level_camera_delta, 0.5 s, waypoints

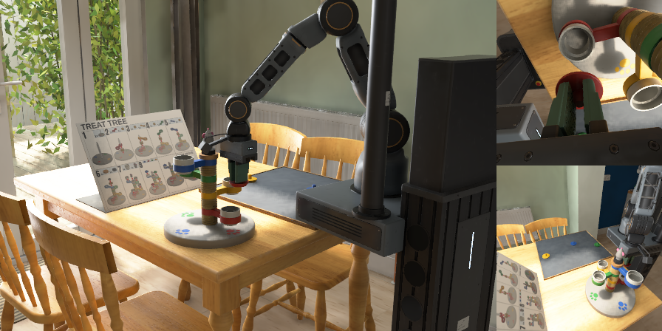R -25 415 1461, 0 100 1, -66 -1 75, 13. Base. Camera 592, 0 25 97, 100 0 0

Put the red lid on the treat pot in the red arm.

R478548482499497501494 B500500500
